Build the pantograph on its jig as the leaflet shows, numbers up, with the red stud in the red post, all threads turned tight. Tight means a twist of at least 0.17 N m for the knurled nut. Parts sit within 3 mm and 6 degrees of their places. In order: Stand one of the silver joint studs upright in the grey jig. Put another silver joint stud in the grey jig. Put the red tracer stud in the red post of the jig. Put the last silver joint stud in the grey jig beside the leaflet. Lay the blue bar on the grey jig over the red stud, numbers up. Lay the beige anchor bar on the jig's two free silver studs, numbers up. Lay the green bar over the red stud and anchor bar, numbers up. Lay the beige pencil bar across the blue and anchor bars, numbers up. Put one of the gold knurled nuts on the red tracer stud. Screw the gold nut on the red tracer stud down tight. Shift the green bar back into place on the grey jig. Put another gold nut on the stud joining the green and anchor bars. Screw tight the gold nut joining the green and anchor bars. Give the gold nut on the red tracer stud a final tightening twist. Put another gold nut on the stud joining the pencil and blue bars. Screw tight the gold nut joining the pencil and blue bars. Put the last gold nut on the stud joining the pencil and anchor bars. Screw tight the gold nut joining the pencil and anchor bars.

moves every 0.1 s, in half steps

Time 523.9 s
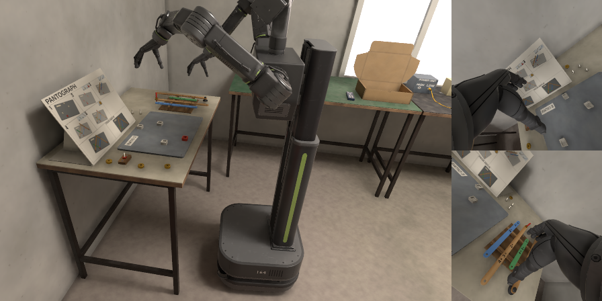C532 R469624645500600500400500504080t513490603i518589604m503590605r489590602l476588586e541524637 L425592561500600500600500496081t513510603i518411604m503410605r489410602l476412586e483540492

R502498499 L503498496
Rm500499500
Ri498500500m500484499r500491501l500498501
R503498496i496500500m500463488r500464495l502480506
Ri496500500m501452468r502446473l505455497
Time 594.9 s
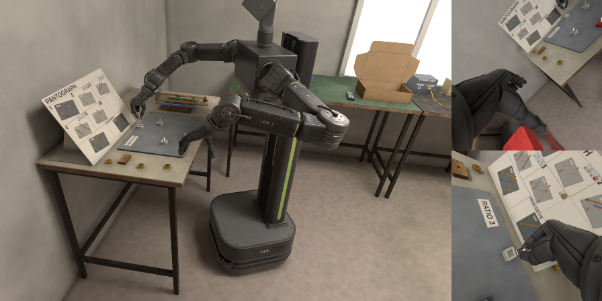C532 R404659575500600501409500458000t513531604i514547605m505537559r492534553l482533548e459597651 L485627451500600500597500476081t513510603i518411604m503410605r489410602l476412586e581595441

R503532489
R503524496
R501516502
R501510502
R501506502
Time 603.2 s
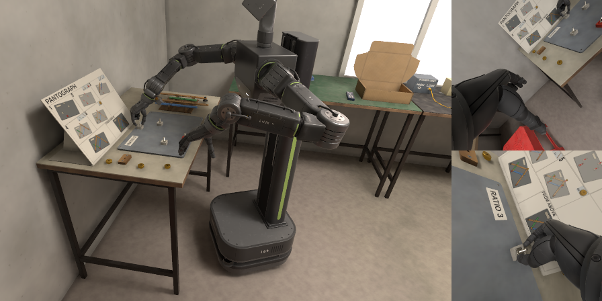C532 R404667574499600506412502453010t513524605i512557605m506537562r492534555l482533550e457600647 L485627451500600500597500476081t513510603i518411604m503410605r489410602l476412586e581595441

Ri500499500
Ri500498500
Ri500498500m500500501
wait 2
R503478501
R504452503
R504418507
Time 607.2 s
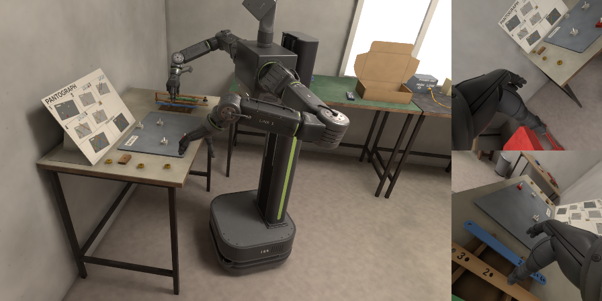C532 R439655638500600500487500401080t512489603i520589604m505590605r492534555l482533550e504586687 L485627451500600500597500476081t513510603i518411604m503410605r489410602l476412586e581595441

hold
R501506502t500504501i500493501m500496500
R501512502t500509501i500487501m500490500
R503516501t500512501i500486501m500488500
R503518501t500514500i500488500m500488500
R503518501t500512500i500489500m500488500
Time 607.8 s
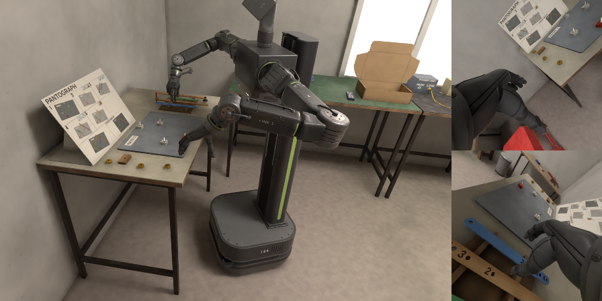C532 R439657639500600500487500401058t513504604i520572606m505576605r492534555l482533550e503586687 L485627451500600500597500476081t513510603i518411604m503410605r489410602l476412586e581595441

R503518501t500512500i500489500m500488500
R503518501t500507500i500495500m500488500
R503518501500502500500t500505500i500496500m500495500
R503518501t500504500m500496500
R501520502t500504500
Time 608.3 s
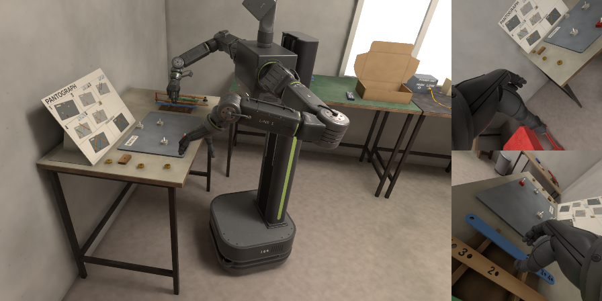C532 R439661639500600500486500401037t513514604i520564606m505564605r492534555l482533550e502586687 L485627451500600500597500476081t513510603i518411604m503410605r489410602l476412586e581595441

R501526502i500498500m500497500l501500500
R500528500t501507499i500495499m500495499r500500498l501501498
R502526499t500501500i500499500m501500500r499500500l501500500
R502518499i500501500m500501500r500500501l500500501
R503512501r500500501
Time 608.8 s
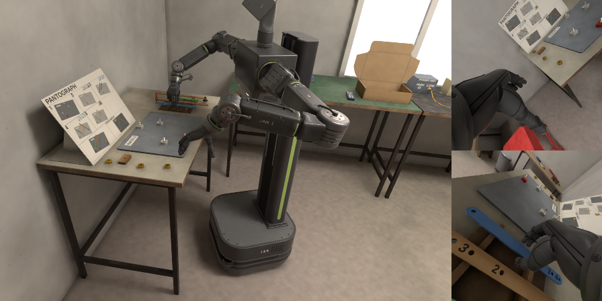C532 R439666639500600500486500401031t513517604i520561605m506561605r491534555l482533549e500587686 L485627451500600500597500476081t513510603i518411604m503410605r489410602l476412586e581595441

hold
hold
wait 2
Rt500505500i500494500m500495500
Ri500490500m500490500
Rt500505500i500495500m500495500
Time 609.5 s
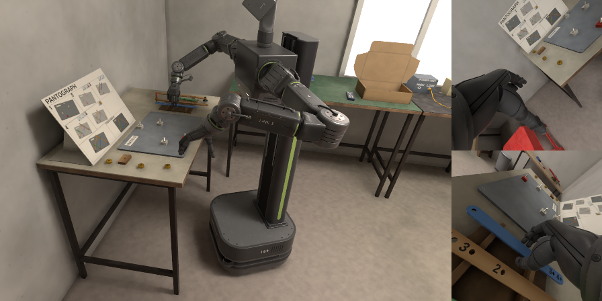C532 R439667639500600500486500401026t513520604i520558606m505558605r492534555l482533550e500588686 L485627451500600500597500476081t513510603i518411604m503410605r489410602l476412586e581595441

Rt500504500i500494500m500495500
R501500502t500504500m500497500
Rt500504500
Rt500501500m500499500
Rt500505499i500497499m500498499r500500499l500500499
Rt500508497i500495498m500497498r500500497l501500498
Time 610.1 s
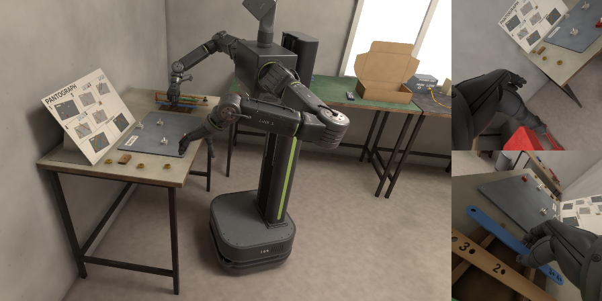C532 R439667639500600500486500401017t513523605i520553606m505553605r492534555l482533550e500588686 L485627451500600500597500476081t513510603i518411604m503410605r489410602l476412586e581595441

hold
R502492499t501509498i499495499m500495499l501500498
R502478499r500500498l500500498
R502456499i499495499r500500498l500500498
R503432501r500500498l500500498
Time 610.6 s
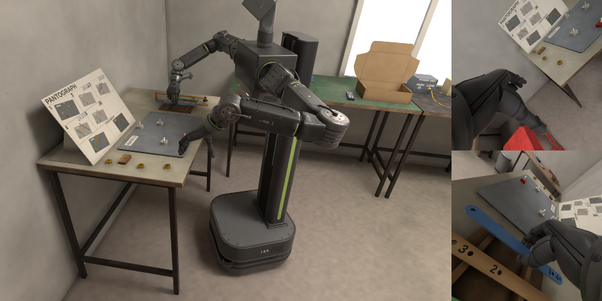C532 R439663639500600500486500401016t513524604i520552606m505552606r492534551l482533546e501587686 L485627451500600500597500476081t513510603i518411604m503410605r489410602l476412586e581595441

R503418485500504500500
R504416457500512500500r500500498l500501498
R503432421500520500500
R504458391500528500500
R505480372500534500500
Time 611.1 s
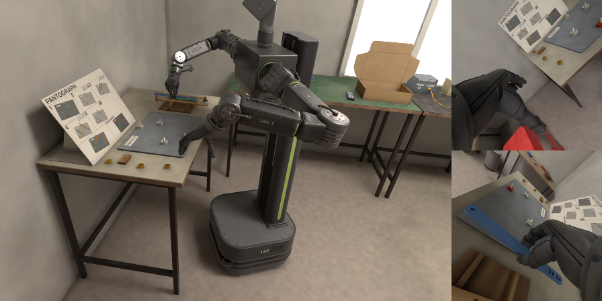C532 R439650629500600501476501403016t513524605i520552606m506552606r492533549l482534544e503585687 L485627451500600500597500476081t513510603i518411604m503410605r489410602l476412586e581595441

R507492362498536501500t501508498r500501499l500501499
R507496359496538502500m500496498
R507496359496538502500e419518469
R507496357496538502500r499501500e404514454
R507496357496536502500e394518439
